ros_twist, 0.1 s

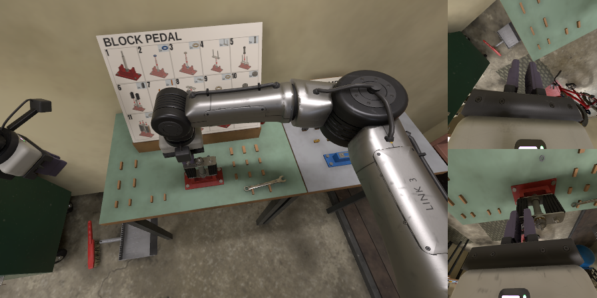R 485 51 138, 0 0 -100, 3 -100 0, 10. L 470 345 203, 13 -11 -98, -65 -76 0, 15. Base. Head -8 60. Camera 226 -10 607, 49 -7 -87, -14 -99 0

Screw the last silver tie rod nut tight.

right_twist: {linear: {x: -0.006, y: -0.002, z: -0.001}, angular: {x: 0.00, y: 0.00, z: 0.00}}
right_gripper: {position: 0.016}
left_twist: {linear: {x: 0.000, y: 0.000, z: 0.000}, angular: {x: 0.00, y: 0.00, z: 0.00}}
left_gripper: {position: 0.015}
cmd_vel: {linear: {x: 0.000, y: 0.000}, angular: {z: 0.00}}
head: {pan: 0.00, tilt: 0.00}
